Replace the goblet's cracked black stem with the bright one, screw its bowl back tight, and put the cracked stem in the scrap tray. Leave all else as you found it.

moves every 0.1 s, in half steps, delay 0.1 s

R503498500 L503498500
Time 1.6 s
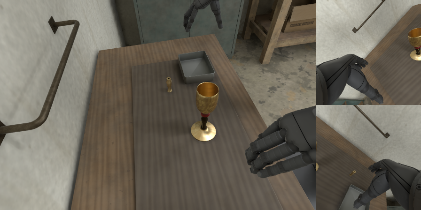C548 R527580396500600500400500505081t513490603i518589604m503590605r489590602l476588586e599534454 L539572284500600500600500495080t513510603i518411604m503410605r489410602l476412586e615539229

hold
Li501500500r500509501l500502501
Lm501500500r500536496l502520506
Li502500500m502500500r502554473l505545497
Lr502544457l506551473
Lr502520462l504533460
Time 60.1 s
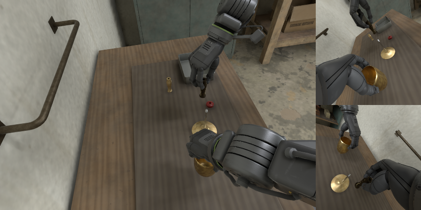C548 R521599357499600499416499445011t513528604i520551605m505552605r492535547l482536543e578529431 L517613306500600501548501413048t512493604i520433605m506431605r492464547l481465543e585550243

R487536621502514499500e529520564
R487546614502514499500e526522553
R488562603500514500500e519544548
R493584573e508568537
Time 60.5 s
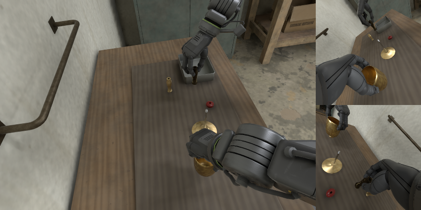C548 R518608381500600500411500454011t513528604i520551605m505552605r492535547l482536543e585535445 L517613306500600501548501413048t512493604i520433605m506431605r492464547l481465543e585550243

R497600542
R499592518
R502576506
R503548500
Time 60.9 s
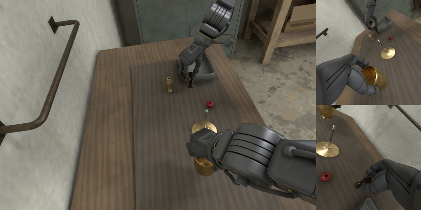C548 R517624388500600499410500456011t513528604i520551605m505552605r492535547l482536543e584547447 L516613306500600501548500413048t512493604i520433605m506431605r492464547l481465543e585550243

R504530499t501512496i499493498m500493497
Rt500504499i500498499m500498499
R503504500t500499500i500501500m500501500 Lt503472495i498513498
Rt500499500m500502500
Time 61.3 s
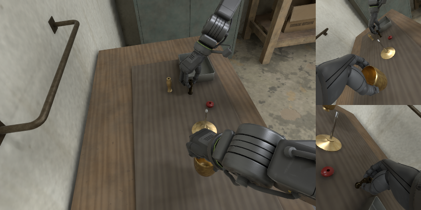C548 R517629388500600499410499456013t513527604i520552605m505552605r492535547l482536543e584549447 L517613306500600501548501413048t512493604i520433605m506431605r492464547l481465543e585550243

Rt500499500i500502500m500502500
Rt500498500i500502500m500502500
Rt500494500i500506500m500506500r500500501l500499501
Rt500493500i500507500m500506500r500499503l501497502
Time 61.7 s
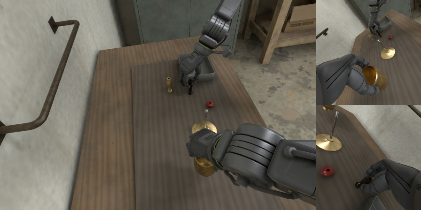C548 R517630388500600499410499456017t513525604i520554605m505555605r492535547l482536543e584549447 L517613306500600501548500413048t513493604i520432605m506431605r492464547l481465543e585550243

Rr500499506l501497504
Rl500499504
Rl500500503
Rr500500502l500500502
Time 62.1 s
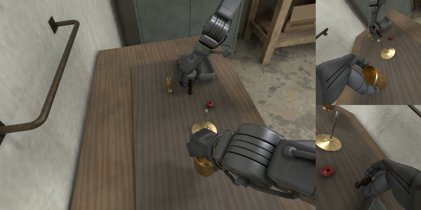C548 R517630388500600499410499456029t513518604i520561605m505560605r492534552l482533547e584549447 L517613306500600501548500413048t513493604i520432605m506431605r492464547l481465543e585550243

hold
Rr500500502l500500501
Rl500500501
Rl500500501
R503494500t500499500i500501500m500501500l500500501
R503474500
R498450501t500498500i500501500m500502500
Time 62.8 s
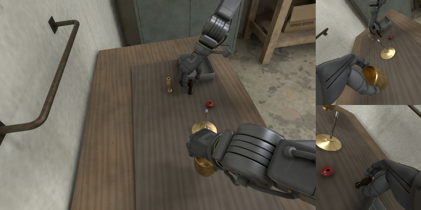C548 R517629388500600499410499456030t513518604i520561605m505561605r492534555l482533549e584549447 L517613306500600501548500413048t513493604i520432605m506431605r492464547l481465543e585550243

R485438507r500499501
R466438511500502500500
R433458521500504500500
R409478530500504500500
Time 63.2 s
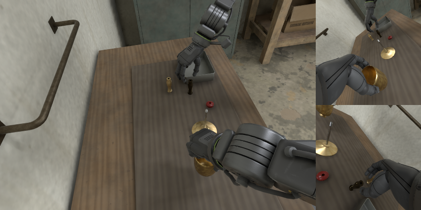C548 R513619390500600499410499457033t512516604i520562605m505563605r492533556l482533549e584543446 L517613306500600501548501413048t513493604i520432605m506431605r492464547l481465543e585550243

R414500529500504500500
R437512523
R467512513
hold
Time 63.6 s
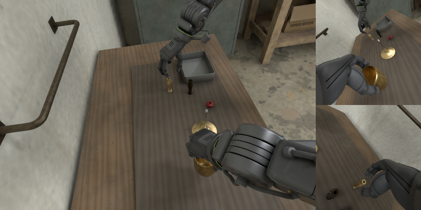C548 R499619394501600499409500458033t512516604i520562605m505563605r492533556l482533549e579548441 L516613306500600501548500413048t513493604i520432605m506431605r492464547l481465543e585550243

hold
R503500500
hold
R503504500t500502500i500498500m500498500
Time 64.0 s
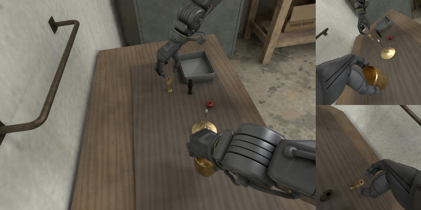C548 R498620394500600499409500459033t512516604i520562605m505563605r492533556l482533549e579548440 L517613306500600501548501413048t513493604i520432605m506431605r492464547l481465543e585550243

R502520499t500505499i499497499m500497499r500500499
R500540497501500502500t500502500i500498500m500498500
R500550497t500502500i500499500m500499500
R502548496t501507499i500496500m500496499r500501499l501500499
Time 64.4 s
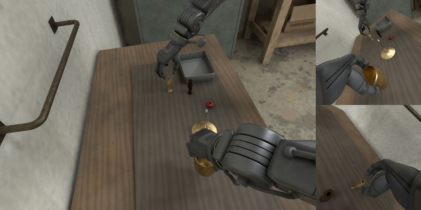C548 R498624394500600500409500459028t513519604i520560605m505560605r492533555l482533549e578552439 L517613306500600501548500413048t513493604i520432605m506431605r492464547l481465543e585550243

R502530499t500500501i500499500m500499500r500500501l501500501
Rt500506499i500496499m500496499r500500499l501500500
Rt499497501i500502501m500501501r500500501l500500501
Rt500501500i500499500m500498500
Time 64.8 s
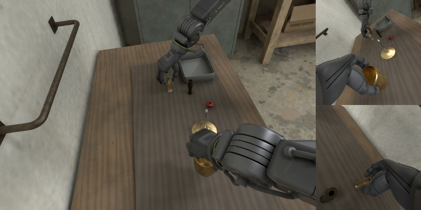C548 R497629394500600500409500458023t513522604i520557605m505558605r492534555l483533550e578554438 L516613306500600501548500413048t513493604i520432605m506431605r492464547l481465543e585550243

Rt500502501i500496501m500496501
Rt500504500
Rt500504500i500495500m500495500
Rt500505500i500493500m500494500
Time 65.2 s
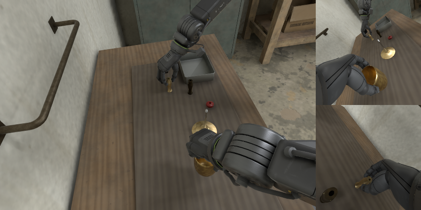C548 R497629394499600500409499458016t513525605i520553606m505553606r492534556l482533550e578554438 L517613306500600501548500413048t513493604i520432605m506431605r492464547l481465543e585550243

Rt500499500i500498500m500494500
Rt501506498i499496498m500498498r500500499
Rt502514495i498494497m500496497r500500498l500500498
Rt502517494i499492497m500495496r500500497
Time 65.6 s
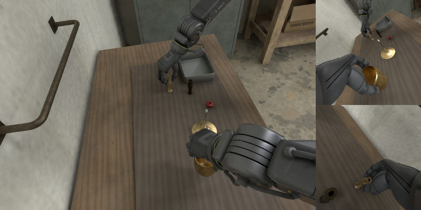C548 R497629394500600500409500459013t513526604i520552605m505551605r492534555l482533550e578554438 L516613306500600501548500413048t513493605i520432605m506431605r492464547l481465543e585550243

Rt501513496i499493498m500495498l501500498 Lt501471495i499514498m499515496
Rt501511497r500500498l501500498
Rr499500498
Rr499500498l500500498
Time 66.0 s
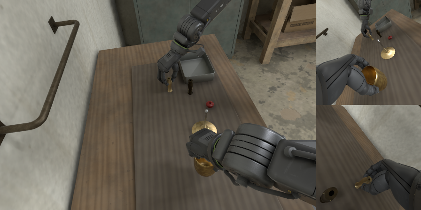C548 R497629394499600500409499459013t513526604i520552606m505551605r492534552l483533547e578554438 L517613306500600501548500413048t512493604i521433605m505432605r492464547l481465543e585550243

hold
Rr500500498l500500498
hold
R504498499 Lt502472495i498513498m500514496
Rr500501498l500501498
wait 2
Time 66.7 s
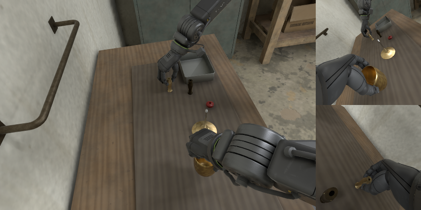C548 R497629394499600500409499459013t513526604i520552606m505551605r492534548l482534544e578554438 L517613306500600501548500413048t512493604i520433605m505432605r492464547l481465543e585550243

R504480499
R504460499
R503440500r500501499l500501500
R504426499
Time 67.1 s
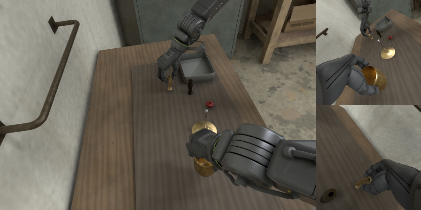C548 R497626394499600500409499459013t513526604i520552606m505551605r492534548l482534543e578552438 L516613306500600501548500413048t512493604i520433605m505432605r492464547l481465543e585550243

R508410491t502514496i499492497e505448504
R516400478t502515495i498491497m499494498r500501500e507442502
R529408450500496500500t502517494i498490497m499493497e506442495
R543428421500490500500e499450483
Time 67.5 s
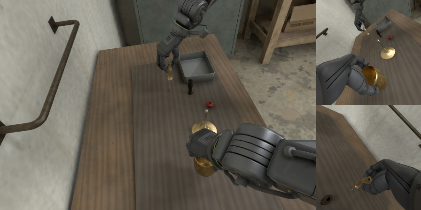C548 R499608390499600500409499458012t513527604i520552606m505550605r492536547l482535543e580541440 L517613306500600501548500413048t512493604i520433605m505432605r492464547l481465543e585550243

R553450401500486500500m500494497e494458472
R558466392500486500500i498489496
R560474388500486500500
R560476388498486501500
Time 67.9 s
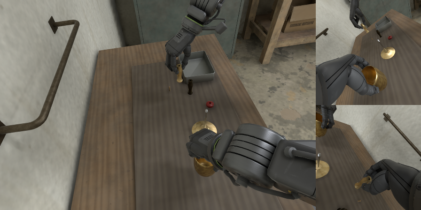C548 R507601374499600500412499452011t513527604i520552606m505550605r492536547l482535543e580535437 L517613306500600501548500413048t512493604i520433605m505432605r492464547l481465543e585550243

R560476388498486501500
R560476391497488500500
R556482399497488500500
R548492412500488500500
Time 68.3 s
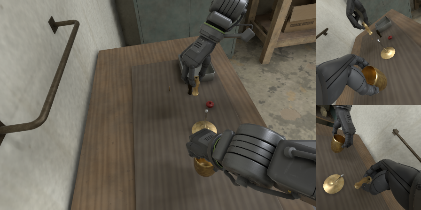C548 R518597354498600500417498445011t513527604i520552606m505550605r492536547l482535543e577530429 L517613306500600501548500413048t512493604i520433605m505432605r492464547l481465543e585550243

R535508438
R522522466
R510524487
hold
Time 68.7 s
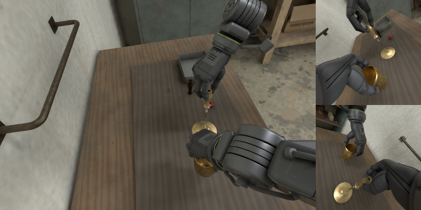C548 R523600343498600500419499441011t513527604i520552606m505550605r492536547l482535543e575530421 L517613305500600501548501413048t512493604i520433605m505432605r492464547l481465543e585550243

R504504502497500500500
hold
R502498503
hold
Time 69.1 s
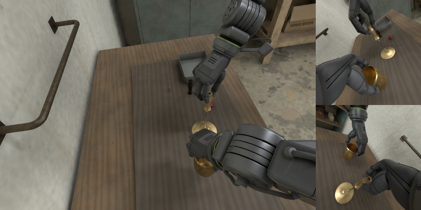C548 R523601343499600499419498441011t513527604i520552606m505550605r492536547l482535543e575531421 L517613306500600501548501413048t512493604i520433605m505432605r492464547l481465543e585550243

hold
hold
hold
R502498503
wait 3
R502500503498500501500
R502502506496500501500e501502504
R502506506494500502500t501516495m500495498e500506507
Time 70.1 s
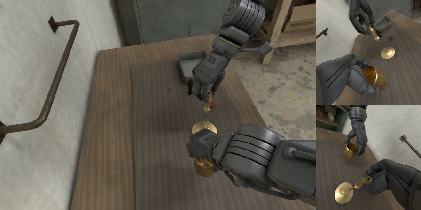C548 R523601343498600498419497441011t513527604i520552606m505550605r492536547l482535543e575531422 L517613305500600501548501413048t512493604i520433605m505432605r492464547l481465543e585550243

R502508506e500504503
R502512503e497510500
R502512503
R503510500
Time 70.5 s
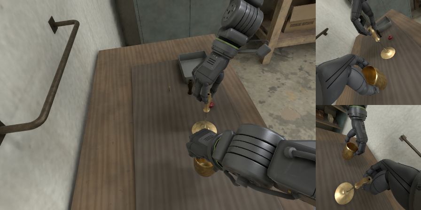C548 R523603344498600496419496441011t511527604i520552606m505551605r492536547l482535543e575532422 L517613306500600501548501413048t512493604i520433605m505432605r492464547l481465543e585550243

hold
hold
hold
R502516503
R502534503
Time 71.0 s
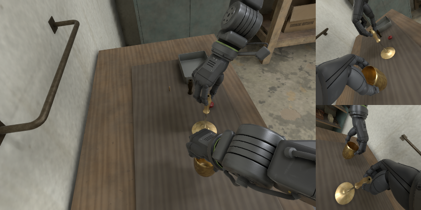C548 R523604344498600496419496441011t511527604i520552606m505551605r492536547l482535543e574533422 L517613305500600501548501413048t512493604i520433605m505432605r492464547l481465543e585550243

R502550503
R504558502
R503556500
R503554500t504516494i498489496
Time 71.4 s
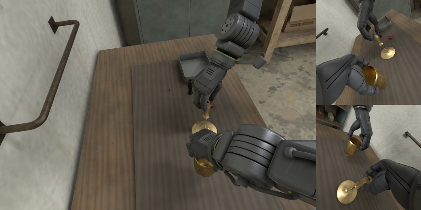C548 R523612344498600496419496441011t511527604i520552606m505550605r492536547l482535543e573537421 L516613305500600501548501413048t512493604i520433605m505432605r492464547l481465543e585550243

R502550503
R502544503
R502532503
R501520502t502512496i499491497m500496498
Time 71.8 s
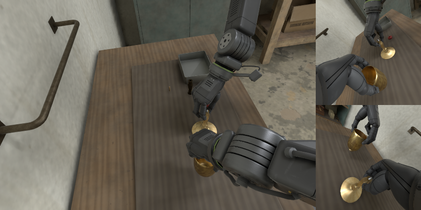C548 R523622344498600496419496441011t512527604i520552606m505550605r492536547l482535543e572545420 L517613305500600501548501413048t512493604i520433605m505432605r492464547l481465543e585550243

R503510500t501504499i500497499m500499499
Rt500499500i500501500m500501500
Rt500499500m500502500
Rt500499500i499502500m500502500
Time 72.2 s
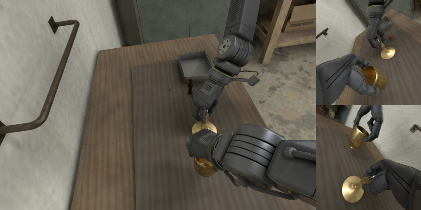C548 R523624344498600496419496441014t512526604i520553606m505551605r492536547l482535543e571546420 L517613305500600501548501413048t512493604i520433605m505432605r492464547l481465543e585550243

Rt500498500i499502500m500502500
Rt500494500i500506500m500506500r500499501l500500501
Rt501493500i500507499m500507500r500499504l500499503
Rt501495500i500505499r500499503
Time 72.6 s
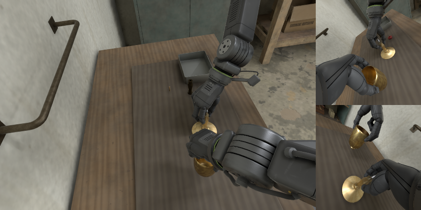C548 R523624344498600496419496441022t512522604i520558606m505556605r492535548l482535544e571546420 L517613305500600501548501413048t512493604i520433605m505432605r492464547l481465543e585550243

Ri500502500r500499506l501498503
Rm501501500r500499504l501499503
Rr500499504
hold
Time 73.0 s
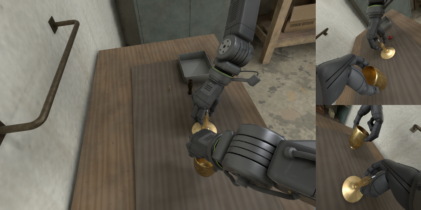C548 R523624344498600496419496441029t512518604i520561605m505560605r492534554l482533548e571546420 L517613305500600501548501413048t512493604i520433605m505432605r492464547l481465543e585550243

Rl500500502
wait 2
R504474502502500499500t500498500i500501499m500502500
R504444502503500498500t500497500i500503499m500504500
R505412509506500498500t500496500i500503500
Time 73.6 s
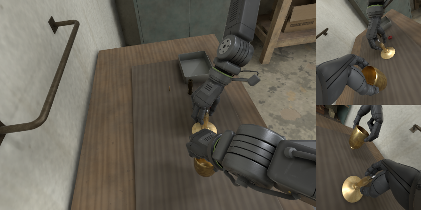C548 R523622344498600497419496441031t512518604i520561605m506561605r492533555l482533550e572543420 L516613306500600501548501413048t512493604i520433605m505432605r492464547l481465543e585550243

R510404523506500498500e518424514
R522436559506500498500t500499500 Lt501471495i498514498m501515496
R535484594
R541530615
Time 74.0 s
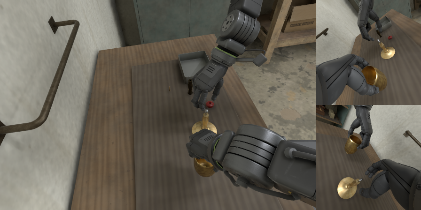C548 R525608350499600500419499441037t512515604i520564605m506564605r492533555l482533550e576533428 L517613305500600501548501413048t512493604i520433605m505432605r492464547l481465543e585550243

R541558612
R533584586
R523600556
R512592526
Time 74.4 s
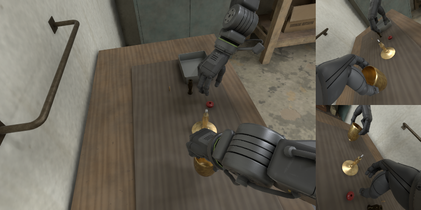C548 R531619368499600500419500441037t512515604i520564605m506564605r492533555l482533550e581541441 L517612306500600501548500413048t511493604i520433605m506432605r492464547l481465543e585550243

R506572511
R504540502
Lt503470495
R503502500
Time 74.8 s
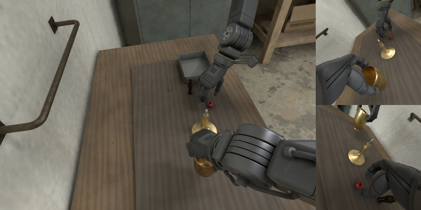C548 R532631370500600500419500441037t512515604i520564605m506564605r492533555l482533550e580548441 L516613306500600501548500413048t511493604i520433605m506432605r492464547l481465543e585550243

hold
hold
Lt503469494i498515498
Lt503468493i498515497
Lm500516495
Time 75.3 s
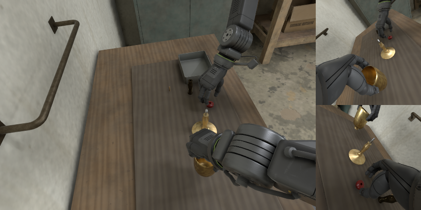C548 R532631370500600500419500441037t512515604i520564605m506564605r492533555l482533550e580548441 L517613306500600501548501413048t512493605i520433605m506432605r492464547l481465543e585550243

R502498499
hold
Lt503469494m499515496
Lt503470495i498514498
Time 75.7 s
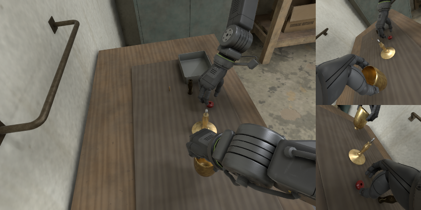C548 R532631370500600500419500441037t512515604i520564605m506564605r492533555l482533550e580548441 L517613306500600501548500413048t512493605i520433605m506432605r492464547l481465543e585550243

Lt503472495i498513498m500514496
Lt503473496i499512498m500513497
R502508503 Lt502475496i499511498m500512497
R504526505 Lt501474496i499512498
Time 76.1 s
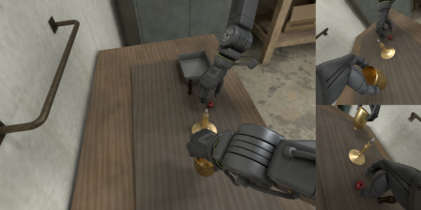C548 R532631369500600500419500441037t512515604i520564605m506564605r492533555l482533550e580549441 L517613306500600501548501413048t513493605i520433605m505432605r492464547l481465543e585550243

R505538506t500503500i500499500m500499500 Lt501472495i498513498m500513496
R504540505t501508499i500496499m500497499r500501499l500500499 Lt501470494i498514498m500514496
R502530503t500503500i500499500m500499500r500501500l501500500 Lt502469494i498515498m500515496
R503516500t500498500l500500501
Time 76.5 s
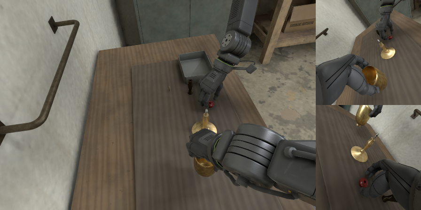C548 R532638370500600500419500441030t513519604i520562605m506562604r492534555l482533550e580554441 L517613306500600501548500413048t513493605i519433605m505432605r492464547l481465543e585550243

Rt500496501r500500501l500500501 Lt502469494
hold
Rt500505500i500495500m500495500
Rt500512500i500489500m500490500
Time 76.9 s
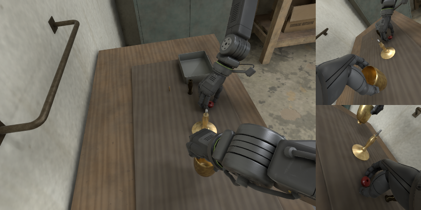C548 R532639370500600500419500441034t513516605i520563605m506563605r492534556l482533551e580554441 L517613306500600501548501413048t513493605i519433605m505432605r492464547l481465543e585550243

Rt500507500i500493500m500494500
Rt500505499i500498500m500499500r500500499l500500499
Rt501510497i499498499m499498499r500500497l500500498
Rt501515495i499495498m499495497l501500498
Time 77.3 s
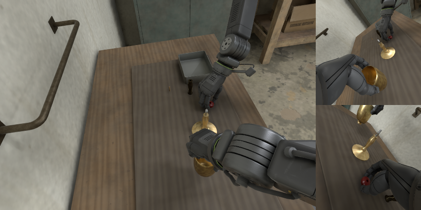C548 R532639370500600500419500441022t513522605i520557606m506558605r492534555l482533550e580554441 L517613306500600501548501413048t513493605i519433605m505432605r492464547l481465543e585550243

Rt501513496m499494497l501500498
Rt501513496i499491497m500492497r500500498l501500498 Lt501470494
Ri499491498r500500498l500500498
Ri499492498r500500498l500500498
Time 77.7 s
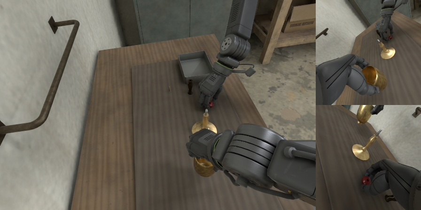C548 R532639370500600500419500441020t513524604i520556605m505557604r492534552l483533547e580554441 L517613306500600501548500413048t512493605i519433605m505432605r492464547l481465543e585550243

Rr499500498l500500498
hold
R501488502t501514496m500493498r500500498l500500498
R501468502
R503440500e502446499
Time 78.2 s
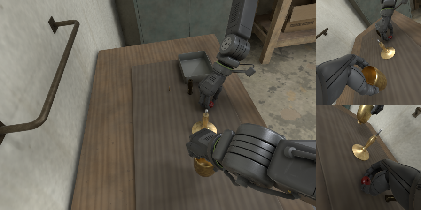C548 R532639370500600500419500441020t513524604i520556605m505557605r492534550l482533545e580554441 L517613306500600501548500413048t512493605i519433605m505432605r492464547l481465543e585550243

R503414500r500501499l500501499e507426502 Le495496504
R502394499e514430512
R500384497499500498500e518436514
R495388481
